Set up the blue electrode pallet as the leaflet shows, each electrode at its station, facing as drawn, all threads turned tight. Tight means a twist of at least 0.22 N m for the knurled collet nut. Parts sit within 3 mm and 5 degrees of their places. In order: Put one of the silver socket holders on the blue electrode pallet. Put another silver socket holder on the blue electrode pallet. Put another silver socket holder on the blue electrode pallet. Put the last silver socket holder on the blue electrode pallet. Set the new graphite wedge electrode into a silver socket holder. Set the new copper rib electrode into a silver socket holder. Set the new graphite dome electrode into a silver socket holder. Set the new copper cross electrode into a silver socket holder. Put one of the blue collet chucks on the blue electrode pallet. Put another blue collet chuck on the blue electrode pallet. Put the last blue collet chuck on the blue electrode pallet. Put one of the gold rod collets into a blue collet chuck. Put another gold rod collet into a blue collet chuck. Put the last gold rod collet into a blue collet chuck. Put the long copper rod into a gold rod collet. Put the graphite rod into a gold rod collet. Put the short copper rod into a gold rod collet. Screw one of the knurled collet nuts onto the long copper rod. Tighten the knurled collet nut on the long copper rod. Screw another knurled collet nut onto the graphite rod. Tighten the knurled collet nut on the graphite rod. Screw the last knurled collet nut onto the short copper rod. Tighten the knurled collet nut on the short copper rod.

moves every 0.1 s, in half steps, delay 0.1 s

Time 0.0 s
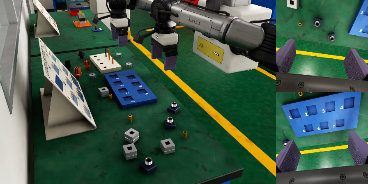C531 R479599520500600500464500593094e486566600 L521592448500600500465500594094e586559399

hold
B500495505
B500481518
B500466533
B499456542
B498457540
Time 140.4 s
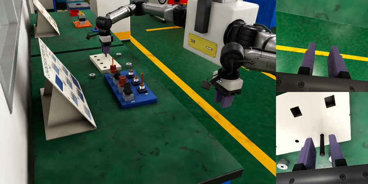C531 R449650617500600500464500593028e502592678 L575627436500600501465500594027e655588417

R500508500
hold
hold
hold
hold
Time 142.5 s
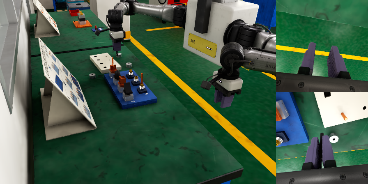C531 R472629574500600500464500593007e484587658 L575627436500600500465500594027e655588417

R559478385e449480386
R561478385
R559480387
R559484387
R556492390
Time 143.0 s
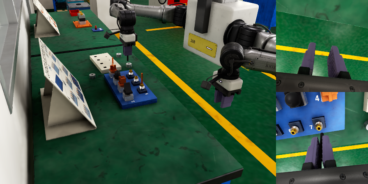C531 R488624544500600500464500593007e471583627 L575627436500600500465500594027e655588417

R546512410
R534530438e498508427
R518534470
R506528490
R498518500
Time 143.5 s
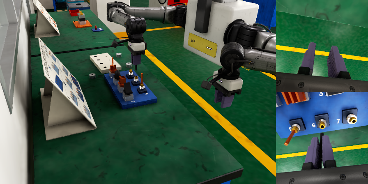C531 R497628526500600500464500593007e469584603 L576627436500600500465500594027e655588417

hold
hold
hold
R500502500
R500506502
R500510502
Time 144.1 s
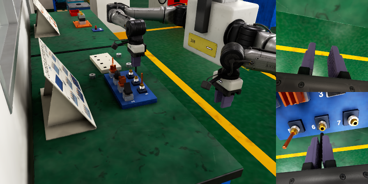C531 R497630526500600499464500593007e468585603 L575627436500600501465500594027e655588417

R500512502
R502512500
R502512500
R500512500
R500512500
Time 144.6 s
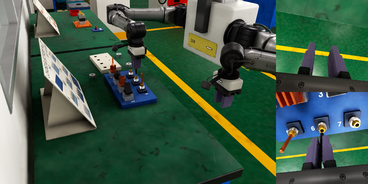C531 R497633526500600499464500593007e468587603 L575627436500600501465500594027e655588417

R500512500
R500512500
R500512500
R500512500
R500512500
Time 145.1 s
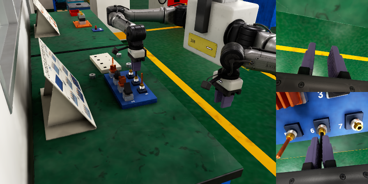C531 R497636526500600500464500593007e468589603 L575627436500600501465500594027e655588417

R500512500
R500510500
R500510500
R500512500
R500512500
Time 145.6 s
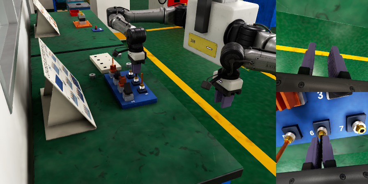C531 R497639526500600499464500593007e468591603 L575627436500600501465500594027e655588417

R500512500
R500512500
R500512500
R500512500
R500510500
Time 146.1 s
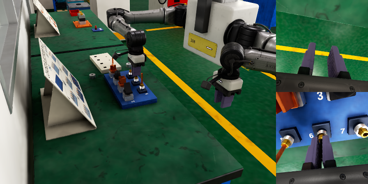C531 R497643526500600499464500593007e468593603 L575627436500600501465500594027e655588417

hold
hold
R500500500500500500513
hold
hold
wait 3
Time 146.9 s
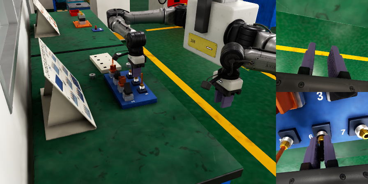C531 R497644526500600500464500593016e469593603 L575627436500600501465500594027e655588417

hold
R500492500
R500480500
R500466500
R498456500500500500508
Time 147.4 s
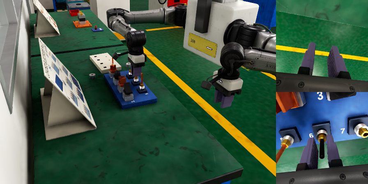C531 R497642526500600499464500593020e468592603 L576627436500600501465500594027e655588417

R497436505e500458508
R494414511
R478424540
R459454574
R446488600
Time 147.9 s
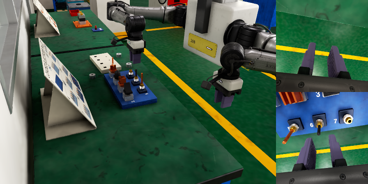C531 R495624530500600499464501593028e469582607 L575627436500600500465500594027e655588417

R442512609
R442526611502502500500
R442528609e536514619
R442528609e544512617
R440526611e550516610
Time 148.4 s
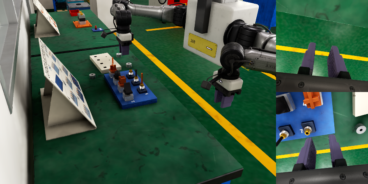C531 R480627558500600500465501594028e474585639 L575627436500600501465500594027e655588417

R440528611e554516597
R441528607e555510586
R452536588
R465544565
R479544537
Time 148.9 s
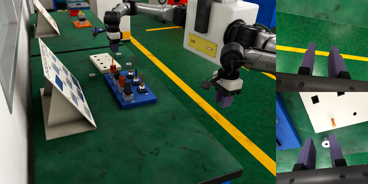C531 R465634586500600500465500594028e488589664 L575627436500600501465499594027e655588417

R493534514
R498520502
hold
hold
R500510498
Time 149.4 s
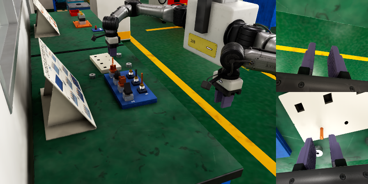C531 R462642590500600500465500594028e491591667 L575627436500600501465500594027e655588417

R500520498
R500532498
R502538498
R502534500
R500522500500500500472
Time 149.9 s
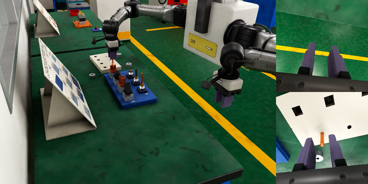C531 R462648590500600500465500594028e490593666 L575627436500600501465500594027e655588417

hold
R500502500
hold
hold
hold
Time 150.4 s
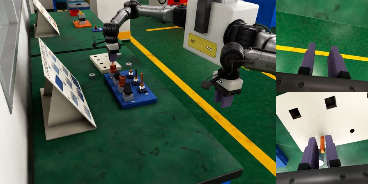C531 R462651590500600500465500594012e490594666 L575627436500600501465500594027e655588417

hold
hold
R500498500
R500490500
R500478498
R501464496
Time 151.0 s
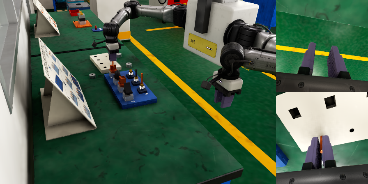C531 R462650590500600500465500594007e490594666 L575627436500600501465500594027e655588417

R506454489
R524454460
R542460430e464486455
R554462409e451482433
R557464402
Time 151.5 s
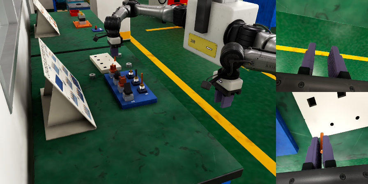C531 R467640582500600500465500594007e486591662 L576627436500600501465500594027e655588417

R559468403
R561470403
R559474403
R554478409e466484399
R544492427e476490419
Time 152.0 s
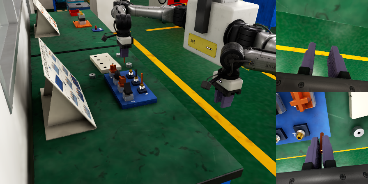C531 R483631556500600500465500594007e474588637 L575627436500600500465500594027e655588417

R532506448e485496442
R519518473e493510467
R507520492e498512490
R500514500
R498504502
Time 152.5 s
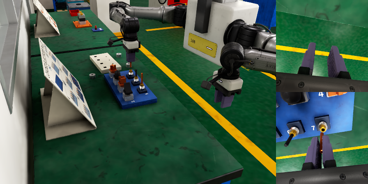C531 R490633544500600500465500594007e470588624 L575627436500600500465500594027e655588417

L500500500
hold
R500500500
R500506500
R500510502
R500512502
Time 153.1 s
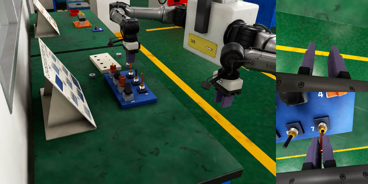C531 R490634545500600500465500594007e470588624 L575627436500600501465500594027e655588417

R500512502
R500512500
R500512500
R500512500
R500510500
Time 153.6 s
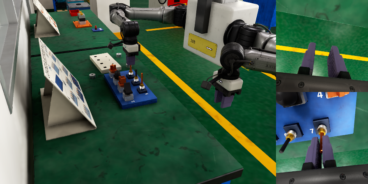C531 R490637545500600500465500594007e470590624 L576627436500600501465500594027e655588417

R500510500
R500512500
R500512500
R500512500
R500512500
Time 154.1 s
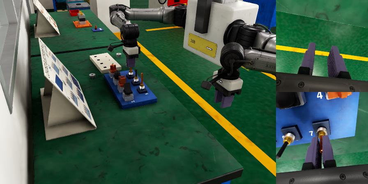C531 R490640545500600500465500594007e470592624 L576627436500600501465500594027e655588417

R500512500
R500510500
R500510500
R500510500
hold
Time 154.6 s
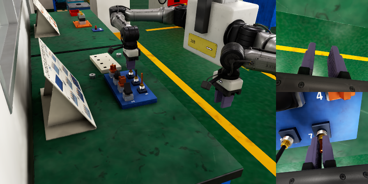C531 R490643545500600500465500594007e470593624 L576627436500600501465500594027e655588417

hold
R500502500500500500513
hold
hold
hold
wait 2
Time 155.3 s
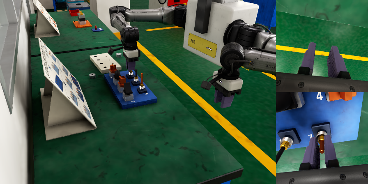C531 R490644545500600500465500594017e470594624 L575627436500600501465500594027e655588417

hold
R500490500
R500478500500500500534
R499458504500496500500
R499444513500492500500
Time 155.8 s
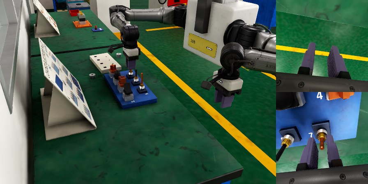C531 R490641545500600500465500594020e470593624 L576627436500600501465500594027e655588417

R494452548500482500500
R491474590500474500500e527484598
R491500619502468500500e542496628
R490520625502466500500e557506631
R489536619500466500500
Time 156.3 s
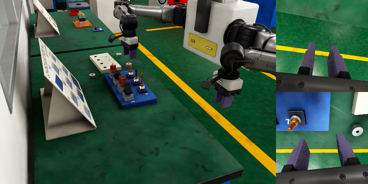C531 R488633565500600500445500584054e475588642 L575627436500600501465499594027e655588417

R490542613500468500500
R492546596502472500500
R493548573502476500500
R494540540500484500500
R497530515500492500500
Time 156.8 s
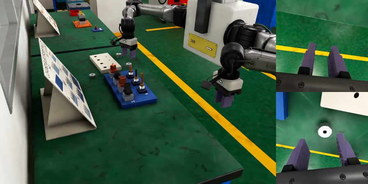C531 R486645590500600500426500567054e493592670 L576627436500600501465499594027e655588417

R498518502
R500508500
hold
hold
R500510500
R502522500
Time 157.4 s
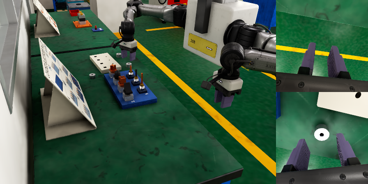C531 R486648591500600500424500566054e495593672 L576627436500600501465500594027e655588417

R502534500
R502542500
R500536500
R500522500500500500460
R500510500500500500460
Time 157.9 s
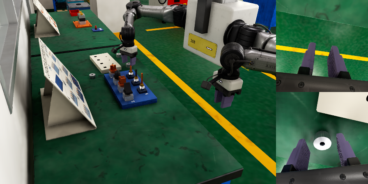C531 R486657591500600500424500565054e494596671 L576627436500600501465500594027e655588417

R500504500500500502460
R500500500500500500460
R500500502500500500460
hold
R500496500
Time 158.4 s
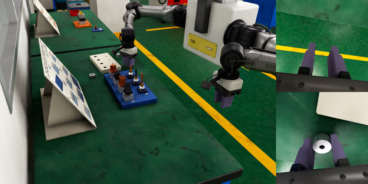C531 R486658591500600500424500565033e494596671 L576627436500600501465500594027e655588417

R500488500
R500474498
R501460494500494500500
R503452485500486500500
R508454463500468500500e471482469
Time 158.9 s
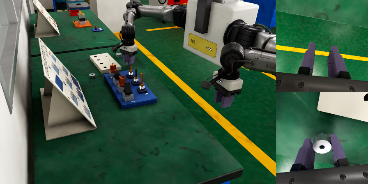C531 R486653590500600500423500564033e494595671 L576627436500600501465500594027e655588417

R512460442500450500500e456488448
R513464430500440500500e447488436
R515470427500438498500e449490425
R515470427500438500500
R515468429500438500500
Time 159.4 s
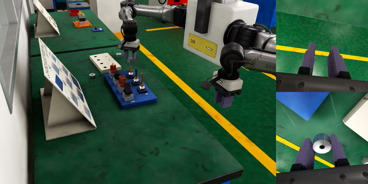C531 R489643576500600500403500525033e483592657 L576627436500600501465500594027e655588417

R515470427500438500500
R517470427500438500500
R517470427500438500500
R515470427500438500500
R515470427500438498500e478480419
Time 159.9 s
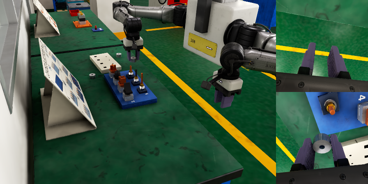C531 R494635557500600501405500468033e473589635 L575627436500600500465500594027e655588417

R515470427498438498500e485476419
R515470427498438500500
R517472429500438500500
R517470427500438500500
R517472427500438500500
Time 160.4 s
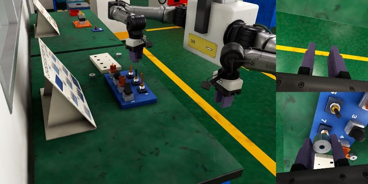C531 R498627537500600501438500421033e469584613 L576627436500600500465500594027e655588417

R515470427498438500500
R515472427498438500500
R515474427500440500500
R516478431500442500500
R514488440498450500500e512490442
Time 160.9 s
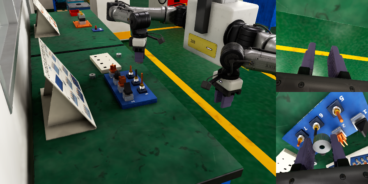C531 R502619518500600501491501400033e470581592 L575627436500600500465500594027e655588417

R512500452498460500500
R506514472500476500500
R502522491500490500500
R500514500
R498504502
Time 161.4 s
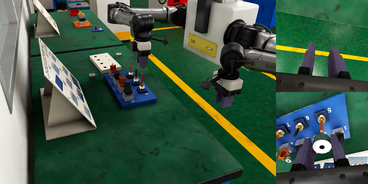C531 R505620507500600500521500402033e472581582 L576627436500600500465500594027e655588417

R498500500500500500500
R500500500
hold
R500508500
R500516500
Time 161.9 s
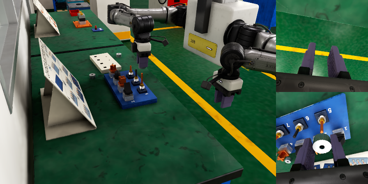C531 R505621507500600500521500402033e472582582 L576627436500600501465500594027e655588417

R500528500
R500538502
R500542502
R500542500
R498542500
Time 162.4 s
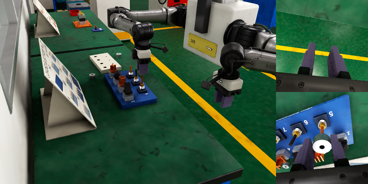C531 R505630508500600500522500402033e472587582 L576627436500600501465500594027e655588417

R500542500
R500542500
R502540500
R502532500
R500524500
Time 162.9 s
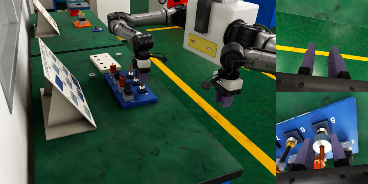C531 R505641508500600500521500402033e472593582 L576627436500600501465500594027e655588417

R498516500
R500512500
R500506500
hold
hold
R500502500500548500500e500498500
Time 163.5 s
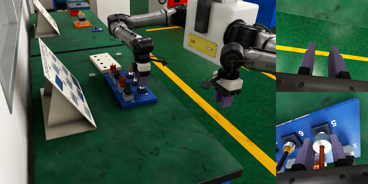C531 R505644508500600500521500402033e472596582 L575627436500600501465500594027e655588417

R500502500500596500500
R500502500500616500500
R500502500500618500500
R500502500500620500500e500504500
R500502500500620500500
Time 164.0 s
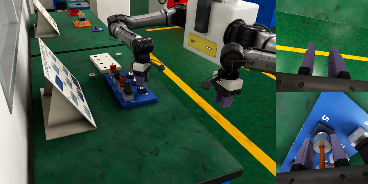C531 R505644507500600500448500415033e472597582 L575627436500600501465500594027e655588417

R500502500500618500500
R500502500500618500500
R500502500500618500500
R500502500500618500500e502506498
R500502500500618500500
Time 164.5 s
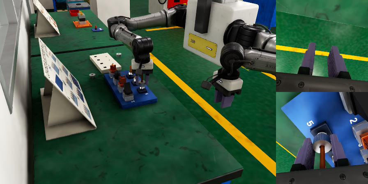C531 R504644507500600500400500508033e472599582 L575627436500600501465500594027e655588417

R502502500500618500500
R502502500500618500500
R502502500500618500500e500510502
R502502500500618498500
R502502500500618500500
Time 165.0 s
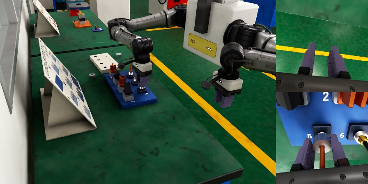C531 R504644507500600500460500592033e472602582 L575627436500600501465500594027e655588417

R502502500500618500500
R502502500500610500500e502510500
R502502500500578500500
R502502500500542500500
R502502500500524500500
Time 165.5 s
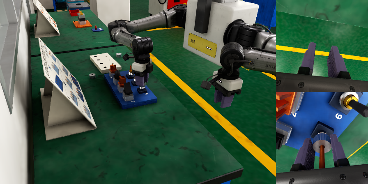C531 R504645508500600500553500585033e473604583 L575627436500600501465500594027e655588417

R502502500500520500500
R502502500500518500500
R502502500500518500500
R502502500500518500500
R502502498500520500500
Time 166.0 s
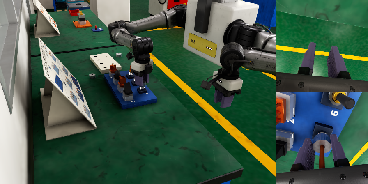C531 R504645508500600500569500572033e473605583 L575627436500600501465500594027e655588417

R502502498500520500500
R502502498498518500500
R505500495498516500500e517566494
R503502497500516500500e540628487
R500502500500512498500e535602492
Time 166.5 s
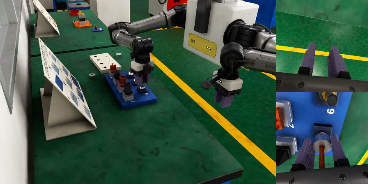C531 R505644507499600500581501559033e474611582 L575627436500600501465500594027e655588417

hold
hold
hold
hold
R502502500500500500511
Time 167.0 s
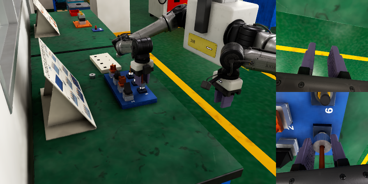C531 R504645508500600500584500555033e479624581 L575627436500600501465500594027e655588417

hold
hold
hold
hold
hold
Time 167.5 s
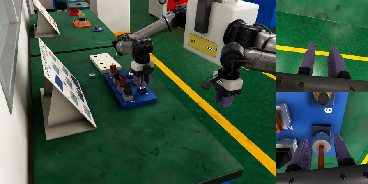C531 R505645508500600500584500554044e479624581 L576627436500600501465500594027e655588417

R498500500500480500500e490476502
R500500500500436500500e475434507
R498498500500400500500e475430507
R498498500500386500500e480434504
R500500500500382500500
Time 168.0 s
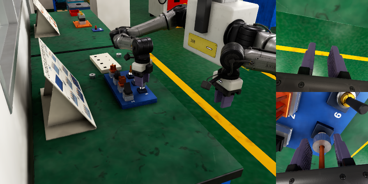C531 R504645508500600500546500589044e475614582 L575627436500600501465500594027e655588417

R500498500500382500500e492468502
R500500500500382498500
R500500498500382498500
R500500500500382500500
R502500500500382500500e498482498
